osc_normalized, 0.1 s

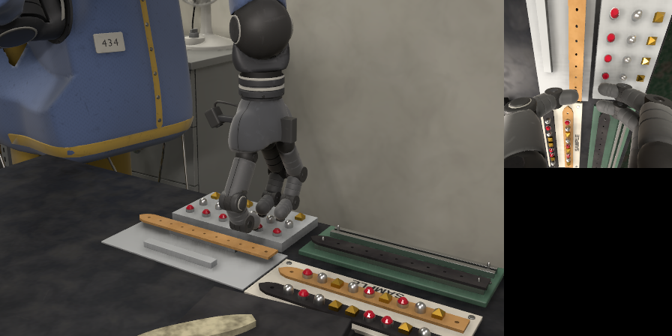R 768 -225 45, 1 0 -100, -19 98 0, 29, tips 0 -26 159, 15 25 160, -15 25 160. Base. Camera 1312 -801 396, -66 68 -32, 72 70 0

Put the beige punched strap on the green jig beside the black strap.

[-0.112, -0.055, 0.000, 0.000, 0.000, 0.000, 0.62, 0.000, 0.000, 0.000, 0.000, 0.000, 0.000, 0.000, 0.000, 0.000, 0.000, 0.000, 0.000]
